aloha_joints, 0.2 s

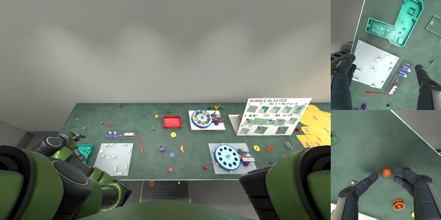R joints 77 39 52 19 -57 148, 261 -860 782, -2 3 -100, -64 77 4, 32, tips 0 -26 146, 12 24 147, -12 24 146. L joints 58 -6 138 24 -98 153, 298 479 914, 1 0 -100, 94 34 1, 126, tips 0 75 145, 12 -74 147, -12 -74 147. Torso joints 569. Base. Head 0 54. Camera 104 -2 1565, 58 0 -81, 0 -100 0
[1.009, -0.102, 2.410, 0.417, -1.703, 2.666, 1.00, 0.000, 0.075, 0.145, 0.012, -0.074, 0.147, -0.012, -0.074, 0.147, 1.339, 0.677, 0.905, 0.336, -1.001, 2.583, 0.26, 0.000, -0.026, 0.146, 0.012, 0.024, 0.147, -0.012, 0.024, 0.146, 0.569, 0.000, 0.000, 0.000, 0.000, 0.950]

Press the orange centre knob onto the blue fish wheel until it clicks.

[1.010, -0.102, 2.409, 0.417, -1.703, 2.665, 1.00, 0.000, 0.075, 0.145, 0.012, -0.074, 0.147, -0.012, -0.074, 0.147, 1.340, 0.680, 0.863, 0.346, -0.960, 2.566, 0.26, 0.000, -0.026, 0.146, 0.012, 0.024, 0.147, -0.012, 0.023, 0.146, 0.569, 0.000, 0.000, 0.000, -0.001, 0.949]
